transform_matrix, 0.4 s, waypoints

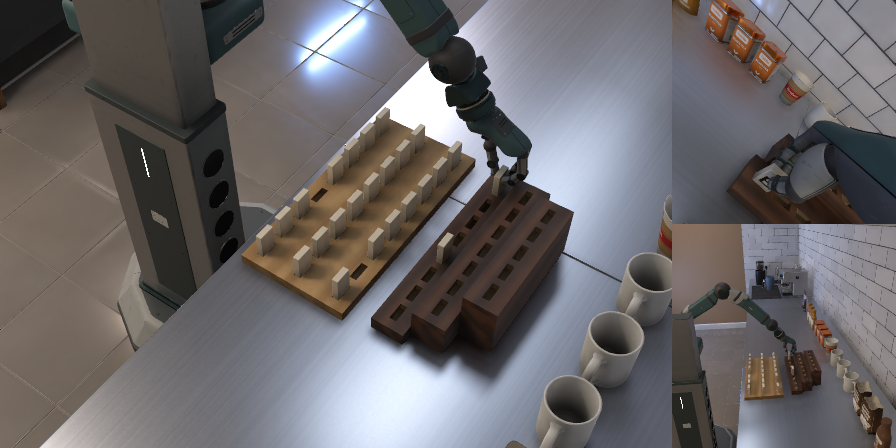R 76 -661 934, 1 2 -100, -1 -100 -2, 7, tips 15 34 124, 23 56 126, 7 56 125. Base. Camera -970 -1090 2099, 52 39 -76, 58 -81 -2
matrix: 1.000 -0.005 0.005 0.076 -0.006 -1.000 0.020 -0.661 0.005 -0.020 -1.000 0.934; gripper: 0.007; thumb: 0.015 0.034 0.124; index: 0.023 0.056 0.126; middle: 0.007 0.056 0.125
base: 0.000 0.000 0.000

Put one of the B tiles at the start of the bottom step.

matrix: 1.000 -0.006 0.004 0.076 -0.006 -1.000 0.020 -0.661 0.004 -0.020 -1.000 0.929; gripper: 0.009; thumb: 0.015 0.032 0.125; index: 0.024 0.058 0.126; middle: 0.007 0.059 0.125
